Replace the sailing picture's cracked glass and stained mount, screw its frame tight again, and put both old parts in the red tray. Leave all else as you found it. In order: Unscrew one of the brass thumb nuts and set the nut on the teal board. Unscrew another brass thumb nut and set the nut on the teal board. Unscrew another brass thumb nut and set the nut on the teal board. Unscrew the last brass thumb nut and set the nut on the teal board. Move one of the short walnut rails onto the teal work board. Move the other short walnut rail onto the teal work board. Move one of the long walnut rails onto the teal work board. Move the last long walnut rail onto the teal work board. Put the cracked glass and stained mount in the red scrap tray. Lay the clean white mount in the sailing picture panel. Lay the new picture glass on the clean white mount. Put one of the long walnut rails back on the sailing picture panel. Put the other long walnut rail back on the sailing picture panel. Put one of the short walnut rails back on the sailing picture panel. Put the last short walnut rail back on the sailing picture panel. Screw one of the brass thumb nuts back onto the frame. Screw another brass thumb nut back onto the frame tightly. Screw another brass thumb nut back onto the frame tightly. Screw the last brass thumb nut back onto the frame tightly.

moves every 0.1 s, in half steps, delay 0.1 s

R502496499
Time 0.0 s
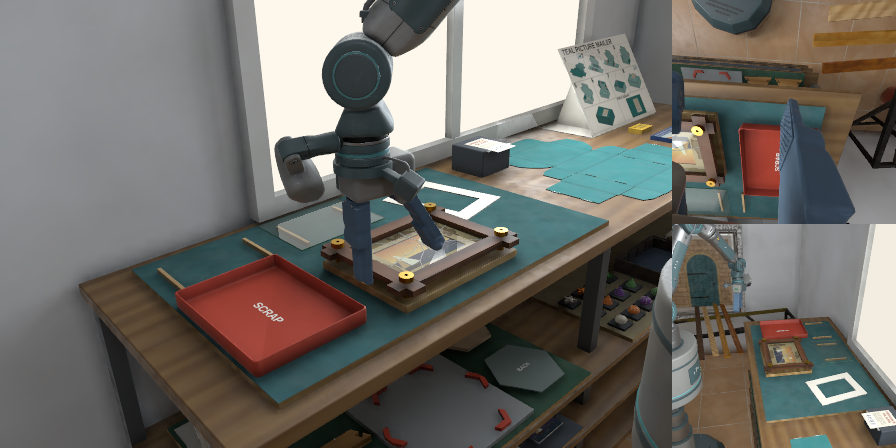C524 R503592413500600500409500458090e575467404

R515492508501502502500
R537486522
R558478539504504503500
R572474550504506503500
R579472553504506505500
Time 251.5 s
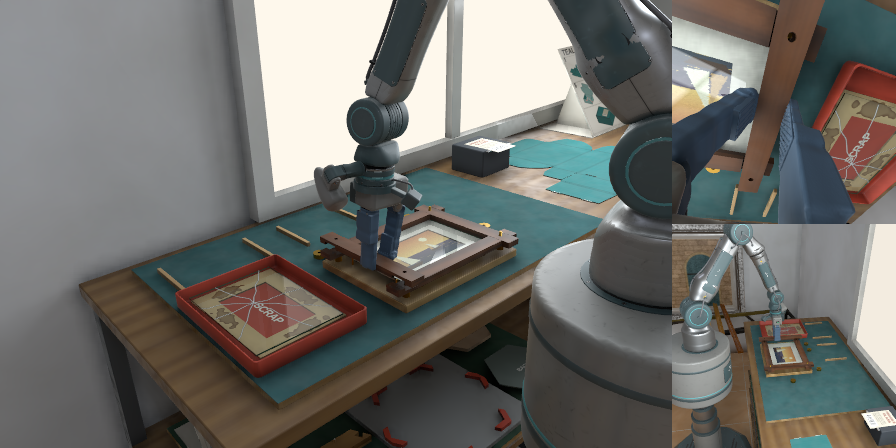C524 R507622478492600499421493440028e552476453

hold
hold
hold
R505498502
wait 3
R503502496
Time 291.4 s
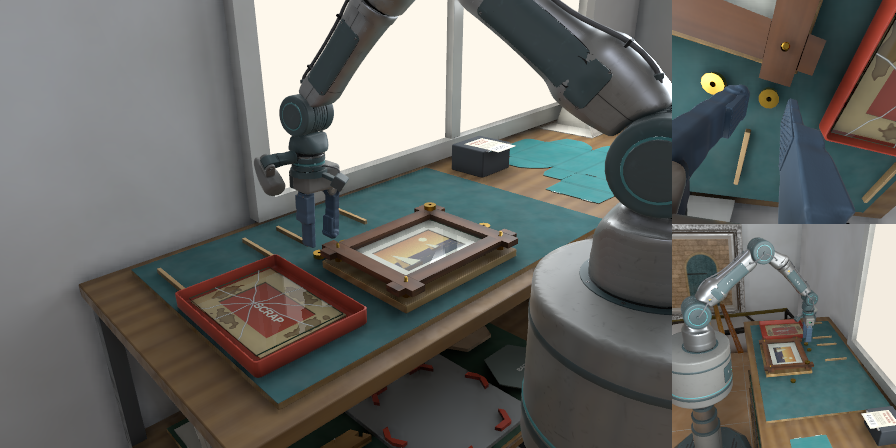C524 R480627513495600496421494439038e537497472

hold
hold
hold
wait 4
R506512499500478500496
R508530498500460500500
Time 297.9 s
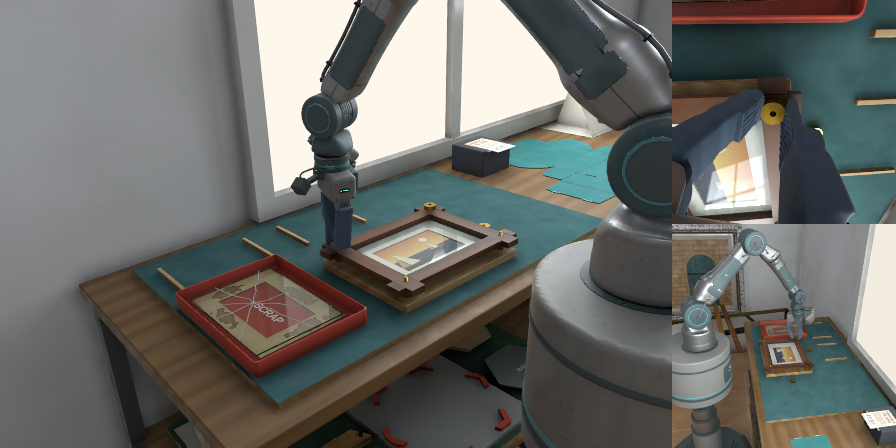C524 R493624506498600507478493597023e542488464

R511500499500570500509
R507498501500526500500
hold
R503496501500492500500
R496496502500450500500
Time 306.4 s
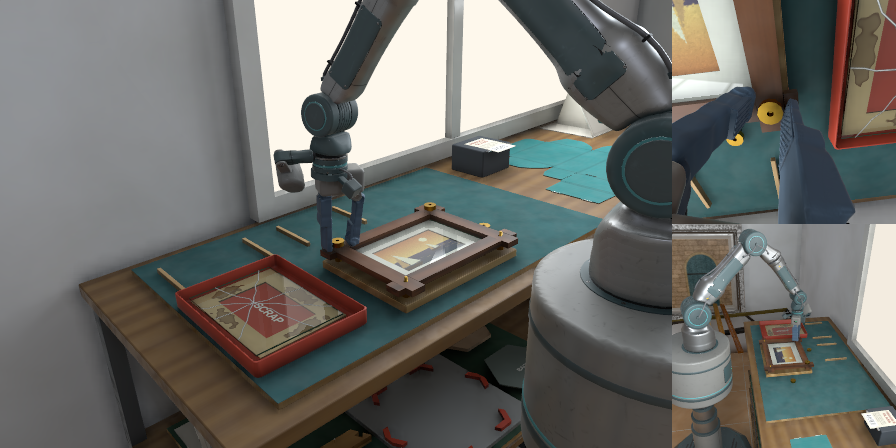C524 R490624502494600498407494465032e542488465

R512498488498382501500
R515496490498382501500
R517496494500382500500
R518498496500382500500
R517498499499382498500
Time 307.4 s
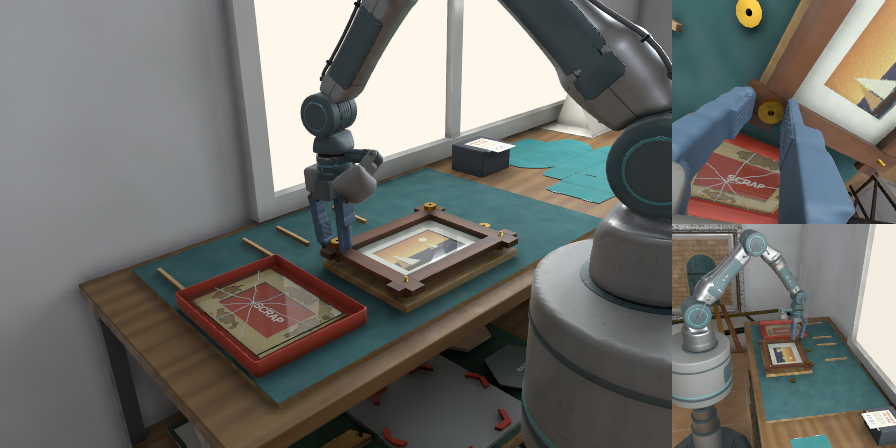C524 R497624501505600496584494447032e542488465

R504498514500382500500
R502496513500382500500
R500498513500382500500
R496498511500392500496
R496498506500432500500
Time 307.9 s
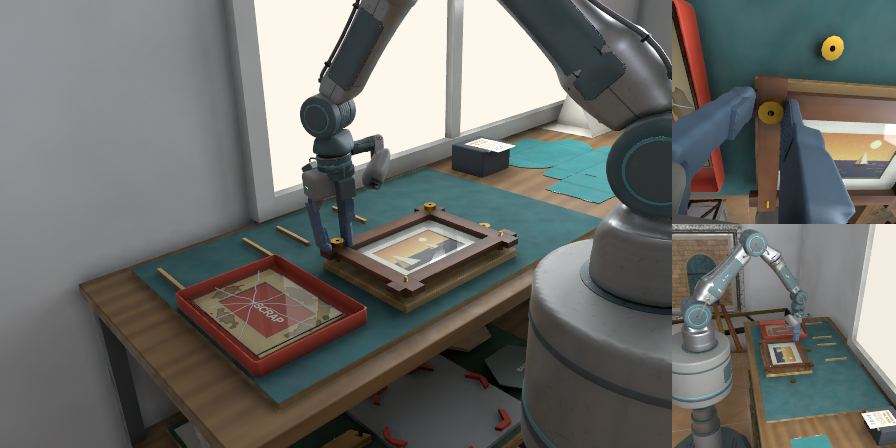C524 R497624505505600502586494551032e542488465

R498498501502476499486
R501498497
hold
hold
hold
R503498496498500501490
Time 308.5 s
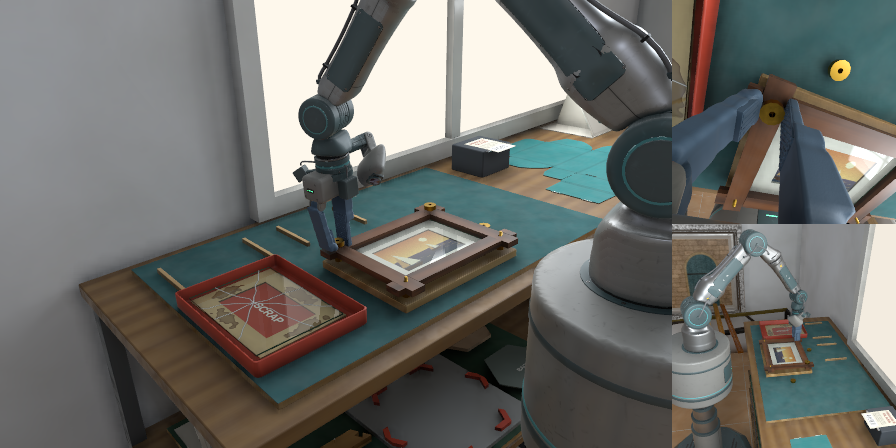C524 R496624506505600504574493567024e542489465

hold
hold
R506498493500548500500
R507498488500598500500
R507498486501618502500
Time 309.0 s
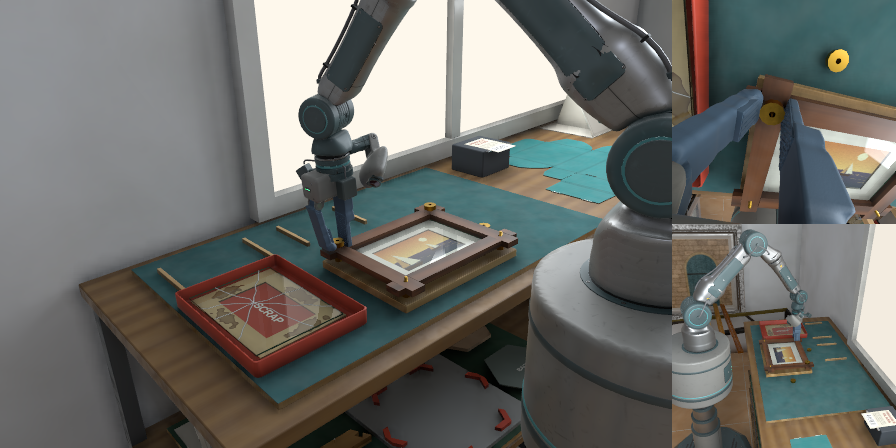C524 R496624505506600503588494548024e542489465

R504498485500618500500
R499498485500618500500
R498498486500618500500
R494498487500618500500
R492498488500620500500
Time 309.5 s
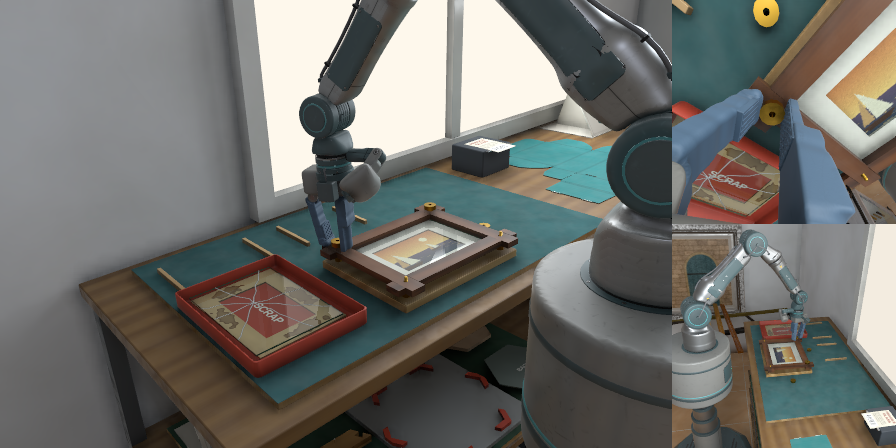C524 R496624501505600496582494443024e542489465

R489498492500618500500
R488498494500618500500
R488498497501618502500
R488498499503618501500
R488498503502618499500
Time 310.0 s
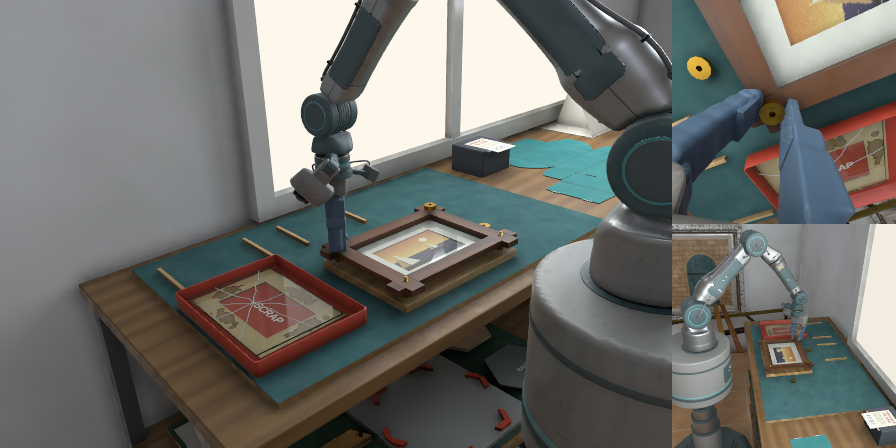C524 R493624500499600494485494401024e542489466

R489498505500618500500
R491498509501618502500
R494498510503618501500
R498498510503618501500
R501498511500618500500
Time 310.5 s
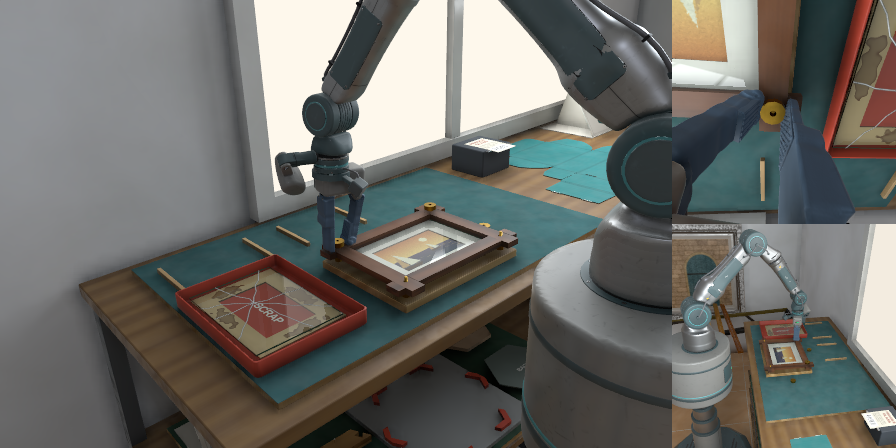C524 R490624503494600499402494480023e543488465

R502498510500618500500
R505498511502618499500
R507498510502618499500
R511498508502618499500
R512498506502618499500
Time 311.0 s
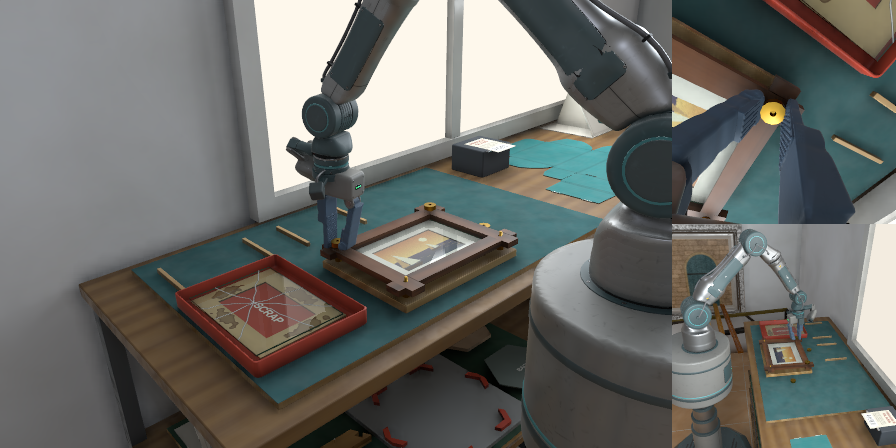C524 R491624505496600504430494571023e542488465

R513498505502618499500
R514498502502620499504
R513498500502612499510
R509498500501570497509
hold
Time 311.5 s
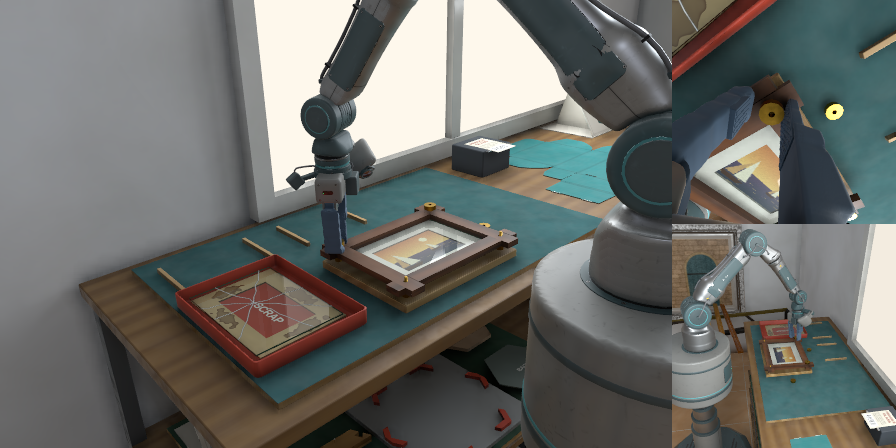C524 R494624507501600506526494596033e542488465

R506498499
R504496500500492500500
R498496501500450500500
R491498500500406500500
R488498497500386500500
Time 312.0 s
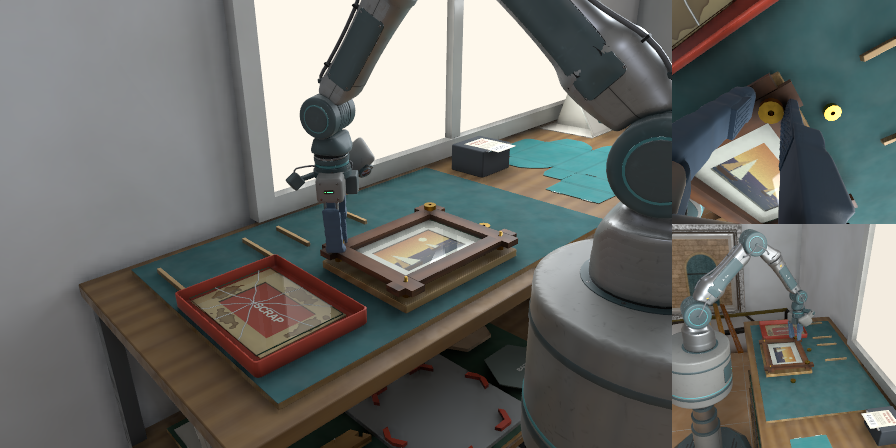C524 R493624507500600506495494600032e542488465

R487498495498382501500
R489498492498382501500
R493496490501382502500
R496496486501382502500
R495496485498382501500
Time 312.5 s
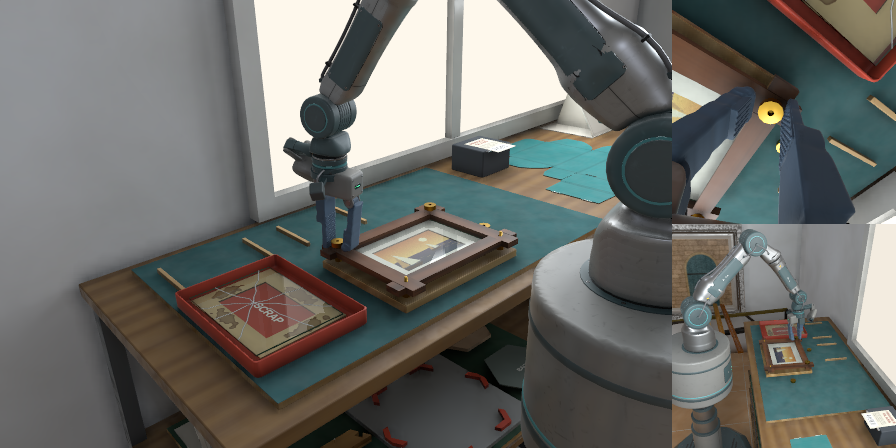C524 R490624505495600503408494540032e542488465

R499498485498382501500
R504498485498382501500
R508498485500382500500
R509496487500382500500
R512496488498382501500
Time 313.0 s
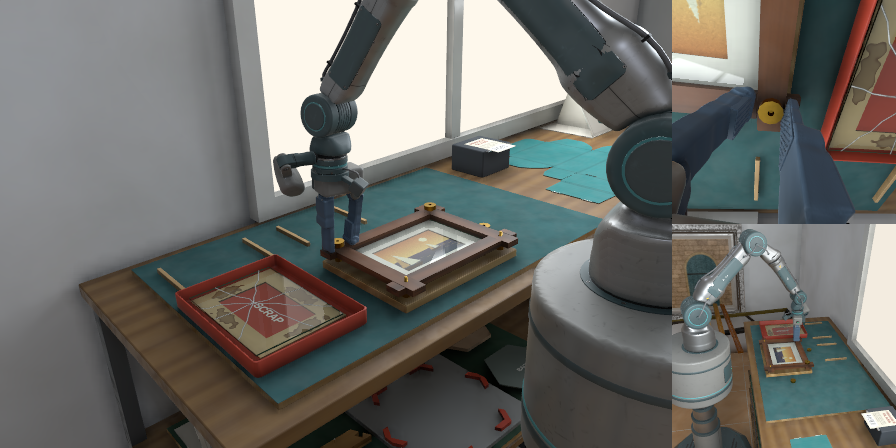C524 R491624501496600497424495436032e542488465

R513498490498384501500
R516498492498384501500
R518498496500382500500
R518496500500382500500
R517496503499382498500
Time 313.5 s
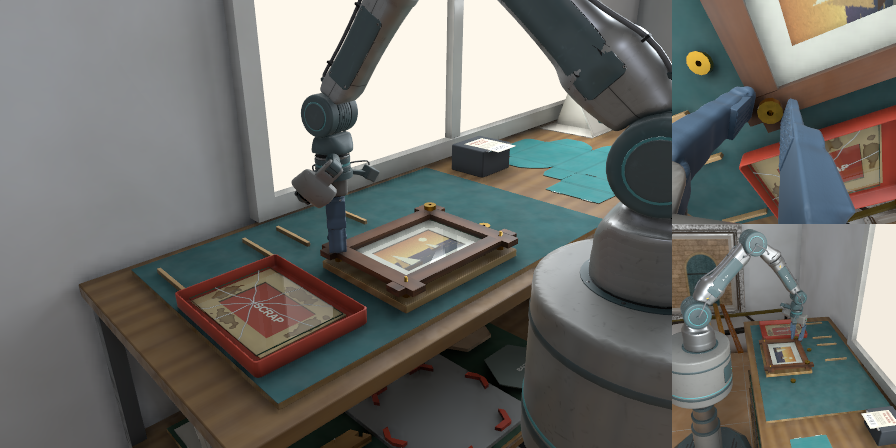C524 R494624499500600494512494401032e542488465

R516498506499382498500
R513498509500382500500
R512498512498382501500
R509496514500382500500
R504498514500384500500
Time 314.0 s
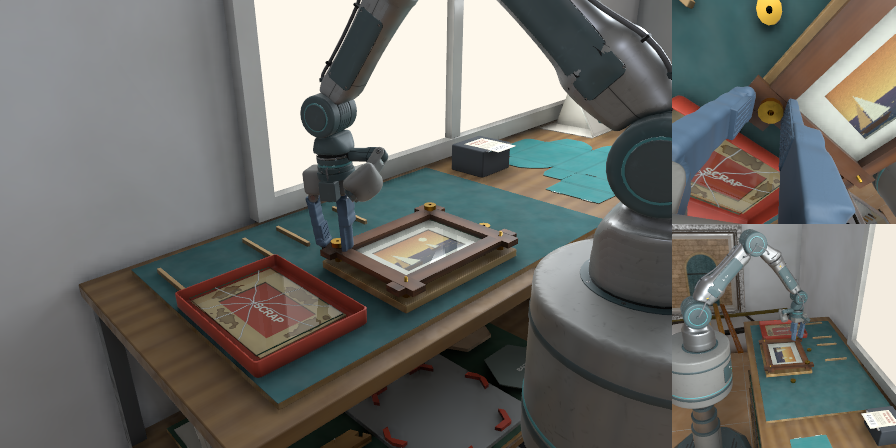C524 R497624502505600497594494467032e542488465

R502496513500384500500
R500498513500382500500
R497498512500390500496
R496498506502432499500
R497498499502476499488
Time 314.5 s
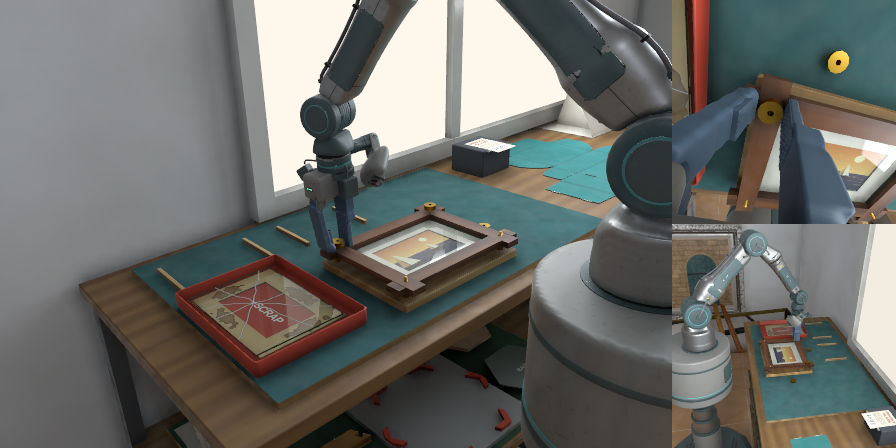C524 R496624506505600503576494564028e542489465

hold
hold
hold
R504498498498500501492
hold
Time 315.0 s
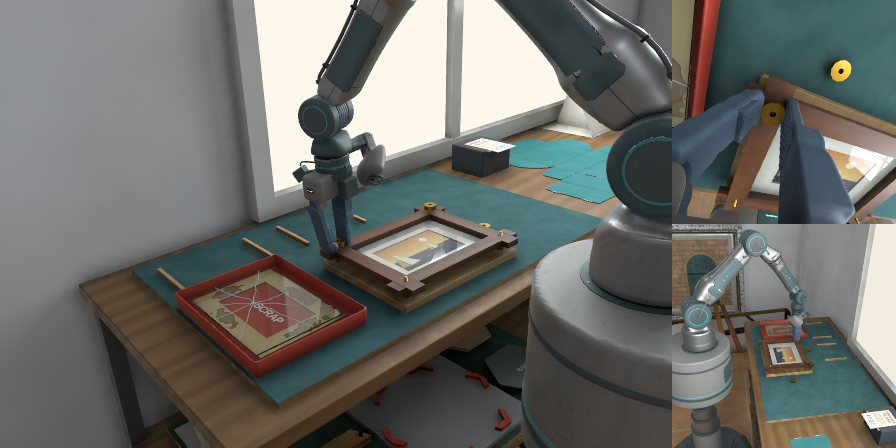C524 R496624505505600504573494568023e542489465

hold
R506498495500546500500
R508498489500594500500
R507498488500610500500
R505498487500610500500
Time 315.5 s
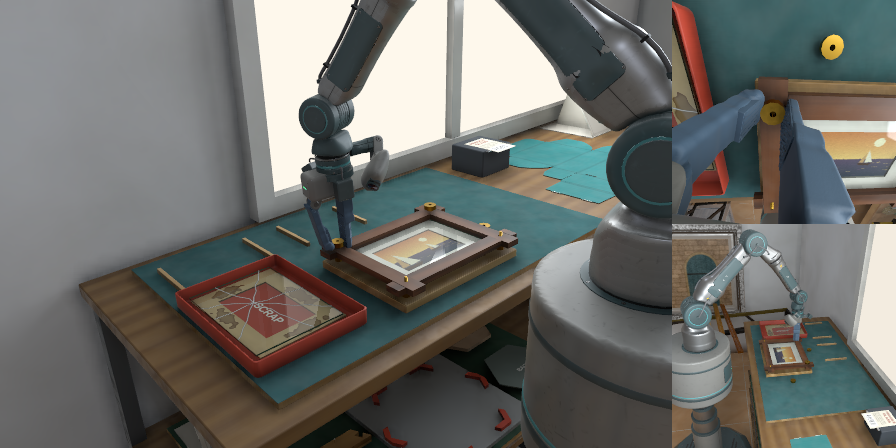C524 R496624504506600502595494529023e542489465

R502498486500610500500
R499498485500612500500
R498498486500612500500
R494498487500610500500
R493498490501610502500
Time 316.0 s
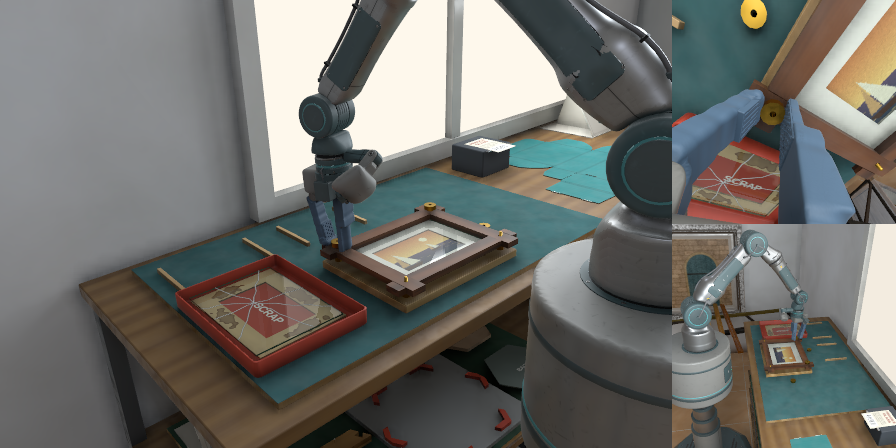C524 R496624501505600495574493433023e542489466

R491498491503610501500
R490498494502610499500
R489498496500610500500
R488498499501612502500
R490498502503612501500
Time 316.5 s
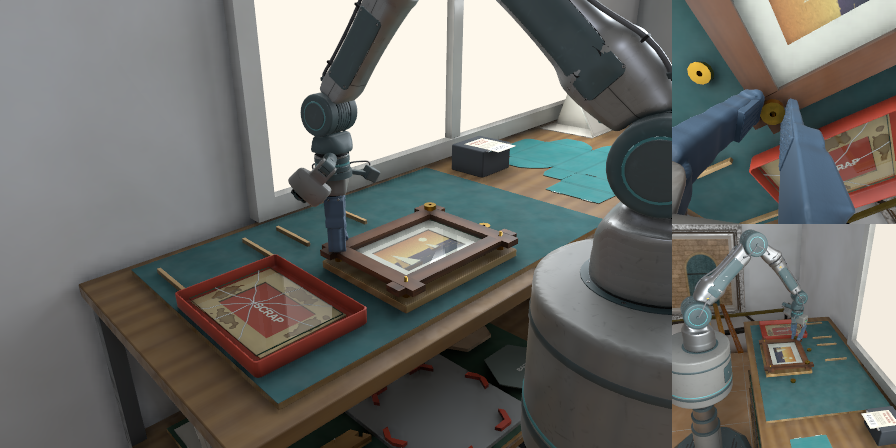C524 R493624500498600494469493405023e542489466

R491498504502610499500
R492498506500610500500
R494498510502612499500
R496498511502612499500
R499498512503610501500
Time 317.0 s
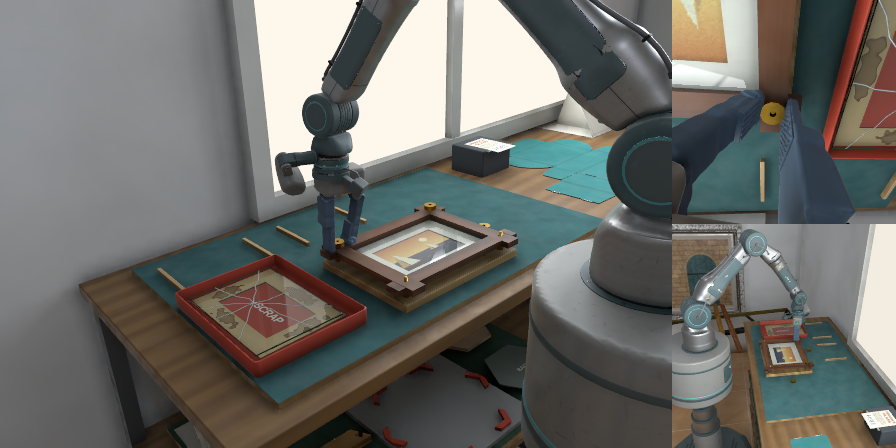C524 R491624502494600498405494469023e542488465

R501498511503610501500
R503498512502612499500
R507498510502612499500
R509498509503610501500
R511498508503610501504
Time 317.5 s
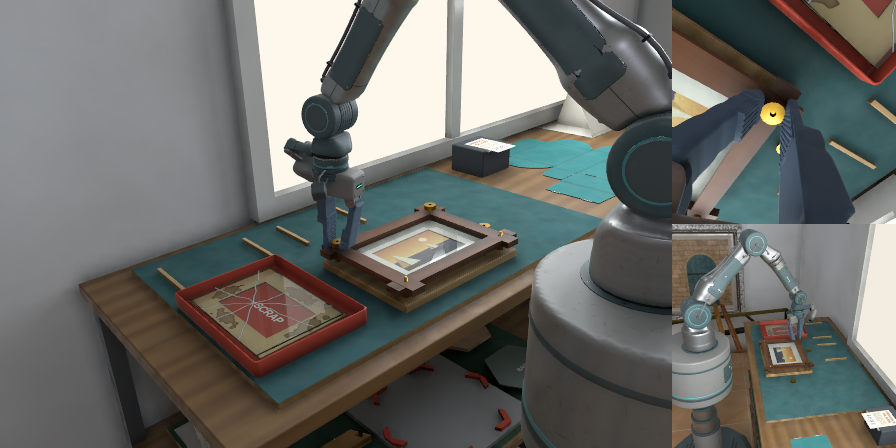C524 R491624505496600503425494566023e542488465

R513498505502612499500
R513498505502606499500
R512498501500568500500
R506500499500526500490
R504500498500506500490
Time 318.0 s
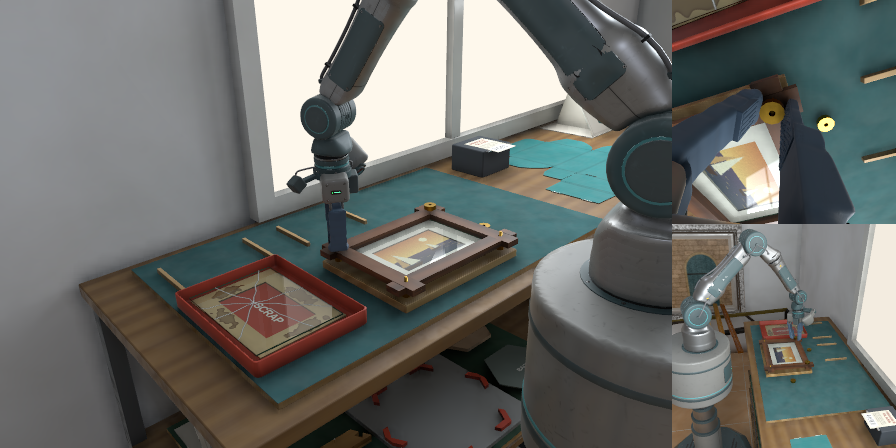C524 R493624507500600506494494600024e542488465

R502500499500502500490
hold
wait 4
R505498497500540500500
R510498498500572500500
R510500498500554500500
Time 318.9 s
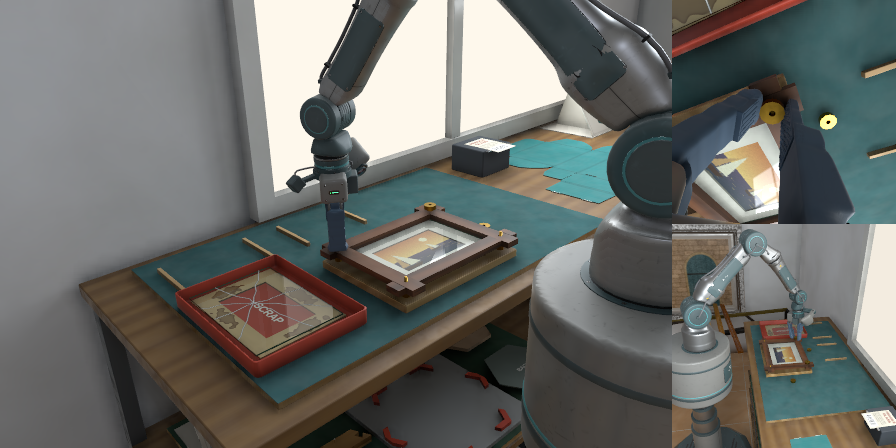C524 R493624507501600506507494600024e542488465

hold
R504498498500502500500
hold
hold
R504498498500498500511
R504498500
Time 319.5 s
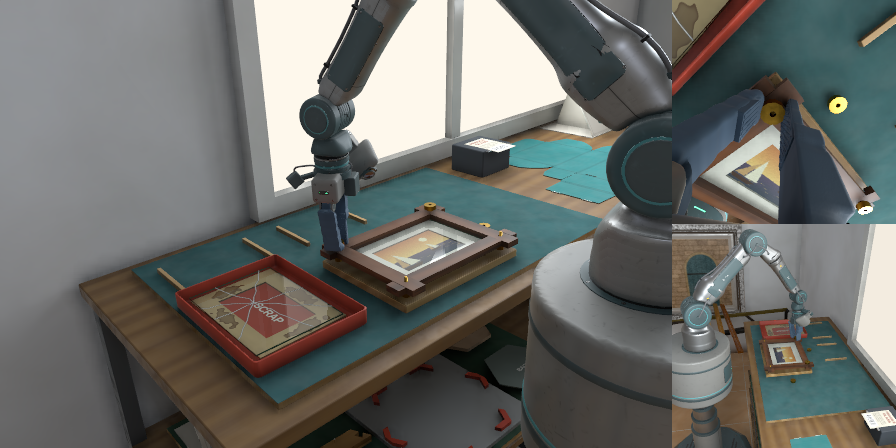C524 R494624506502600505531494595023e542488465

hold
hold
R502498499500500500504
R503496501
R504490503
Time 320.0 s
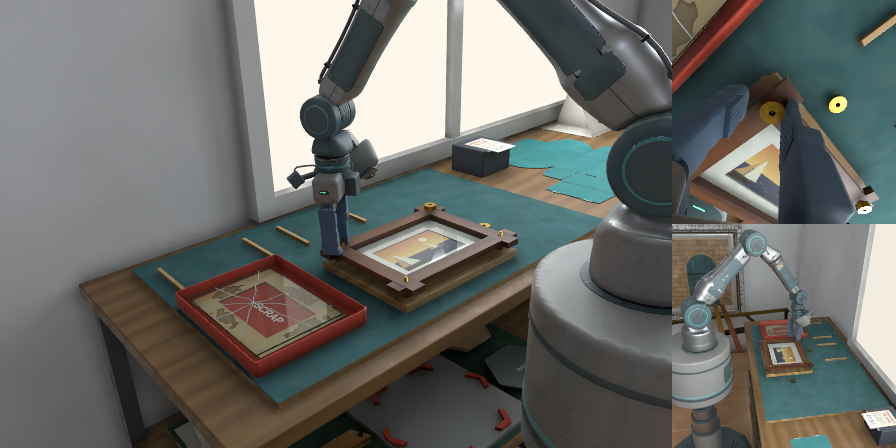C524 R495624506502600505530494595038e542488465

R503470505
R503452505500494500500
R502456508500466500500
R501472515500436500500
R500486520500410500500
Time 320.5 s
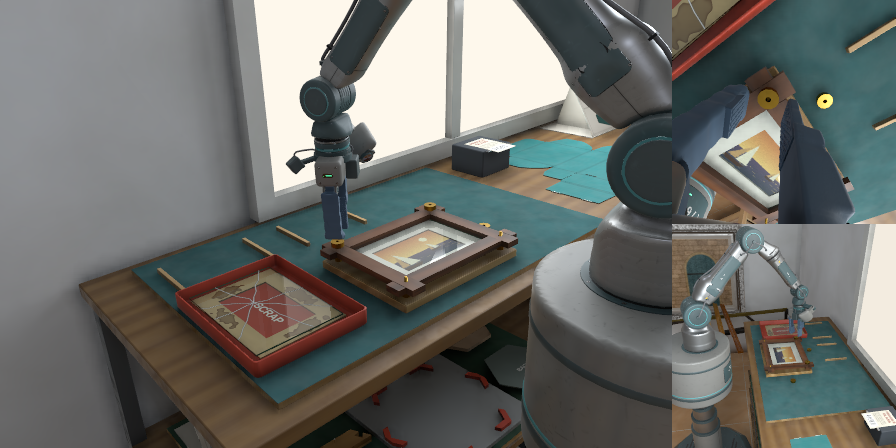C524 R495616508501600506513494599038e545485463

R501492521500394500500
R501494521501388502500
R500496522499386503500
R502498523500386500500
R503498525500386500500
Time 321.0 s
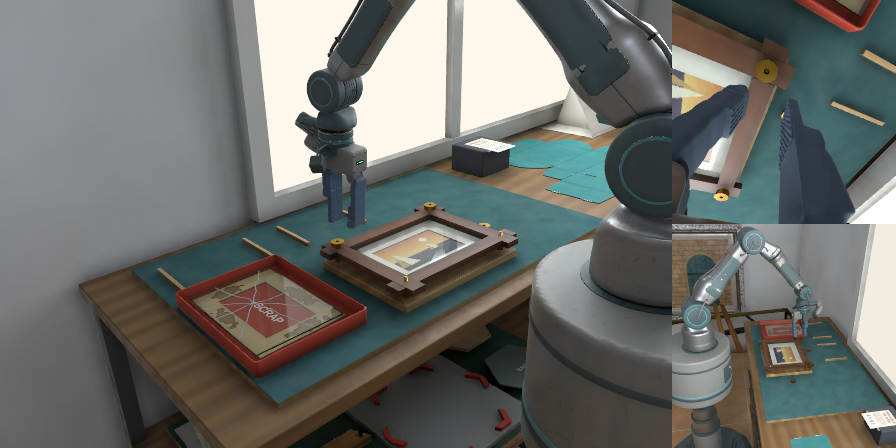C524 R494615515496600504424494564038e548485466

R502498523500386500500
R504498522500386500500
R502500519498388501500
R503506516498394501500
R502520514500422500500
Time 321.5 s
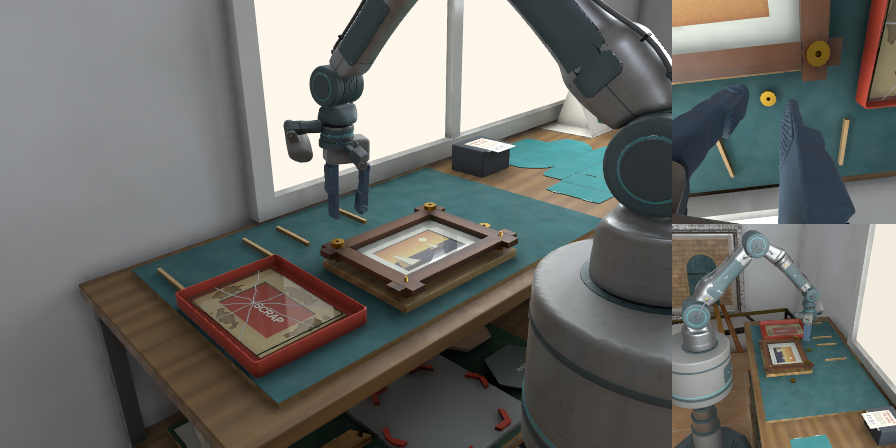C524 R494616521495600497410494457038e548489473

R502534513501456502500
R503550507501482502500
R504554503
R504534498500500500500
R502510499
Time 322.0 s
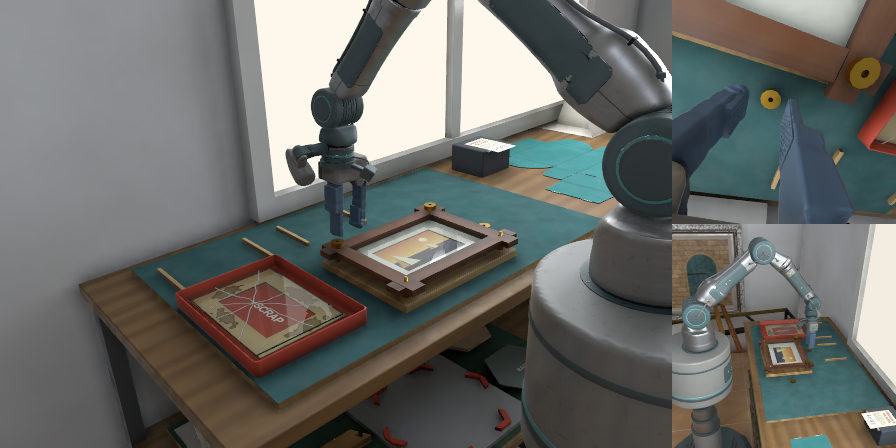C524 R494627523495600496421494439038e544495477

hold
R502496499
R502498499500502500496
R501514502500514500500
R501528502500526500500
R501532502500520500500
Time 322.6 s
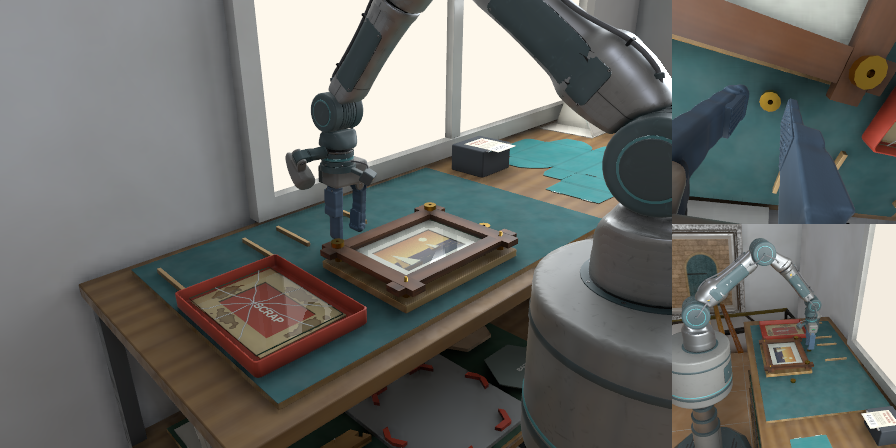C524 R494629523495600497418494443035e543497478

R503526501501506502497
R504514500501500502500
R506504499
hold
hold
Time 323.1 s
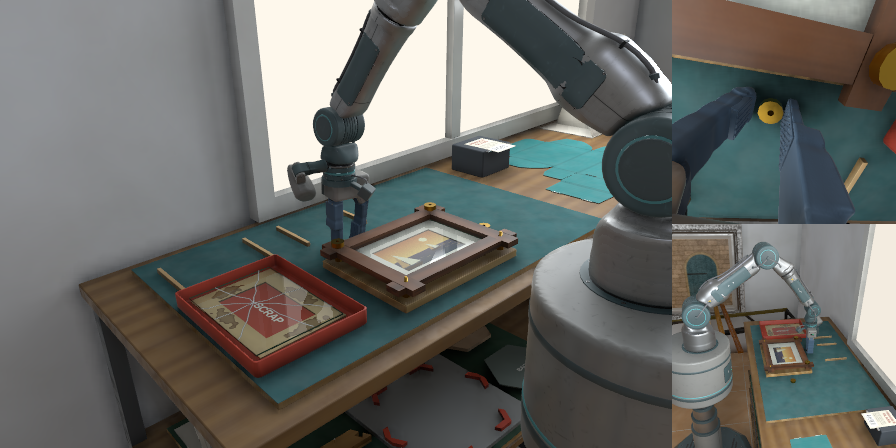C524 R494635524494600497414494450031e542501481

R502496499500500500497
R504496500
R504498500500500500489
hold
hold
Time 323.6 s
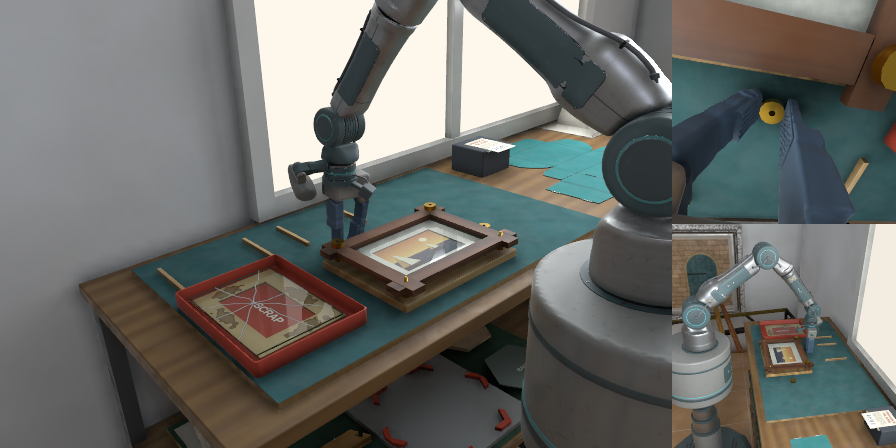C524 R494635524495600497414494450023e542501481

hold
R502498499500500500493
hold
hold
R502482499
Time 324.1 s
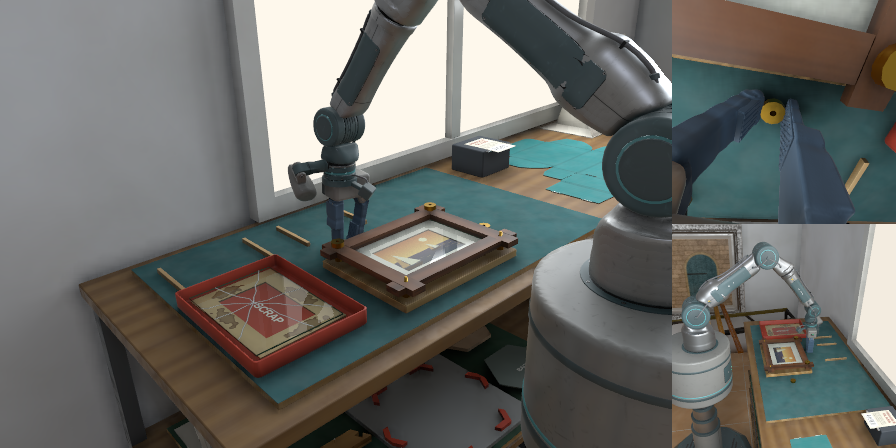C524 R494635524495600497414494450023e542501481

R502464499
R502438499
R504420494500498500500
R512422470500482500500
R522440439500462500500
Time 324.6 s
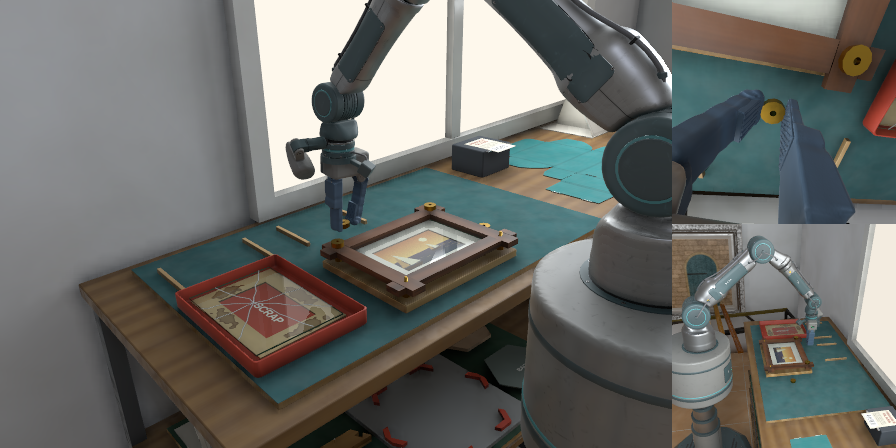C524 R495622523494600497415494448023e545494477

R530466408498444501500
R535486388498430501500
R539496382497426499500
R539498382496426500500
R539498382496426500500
